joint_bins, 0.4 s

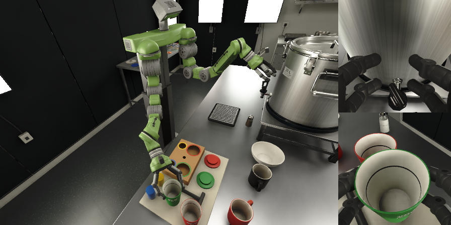R joints 48 4 47 62 44 -68 82, 592 -624 112, 80 -34 -50, -39 -92 0, 69, tips 18 -45 147, 18 40 147, -18 38 146, -18 -41 147. L joints -10 13 73 60 20 -112 139, 691 164 344, 80 16 -57, 19 -98 0, 33, tips 18 25 146, 18 -25 147, -18 -25 147, -18 25 147. Torso joints 713. Base. Camera 823 -826 751, -56 56 -60, 75 66 -8

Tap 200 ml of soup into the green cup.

110 90 161 164 134 93 154 111 128 128 128 128 128 128 128 128 128 128 128 128 127 118 125 134 123 136 126 68 128 128 128 128 128 128 128 128 128 128 128 128 126 128 128 128
